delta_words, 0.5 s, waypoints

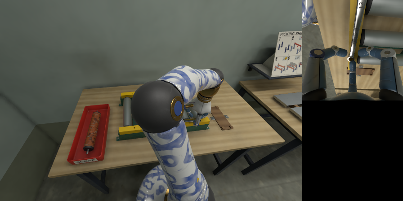R 227 508 381, 0 100 0, 31 0 95, 29, tips 0 -23 132, 20 11 132, -19 12 132. Base. Camera 620, 0 70 71, 100 0 0

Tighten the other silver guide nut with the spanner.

R left 49 down 4 away 1 ccw 20 close 1t500500499i500500500m501501499 B500500500
